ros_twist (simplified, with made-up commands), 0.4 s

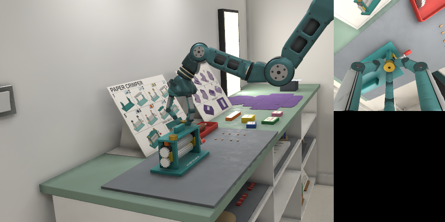R 569 -135 998, -1 0 -100, -100 1 1, 29, tips 0 -22 152, 20 12 151, -21 12 152. Base. Camera 560 1089 1277, 6 -98 -19, -100 -4 -7

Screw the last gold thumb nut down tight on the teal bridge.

twist: {linear: {x: 0.000, y: 0.001, z: 0.000}, angular: {x: 0.00, y: 0.01, z: 1.98}}
gripper: {position: 0.029}
thumb: {thumb_x: 0.000, thumb_y: 0.000, thumb_z: 0.000}
index: {index_x: -0.003, index_y: -0.001, index_z: 0.003}
middle: {middle_x: 0.004, middle_y: -0.001, middle_z: -0.001}
cmd_vel: {linear: {x: 0.000, y: 0.000}, angular: {z: 0.000}}
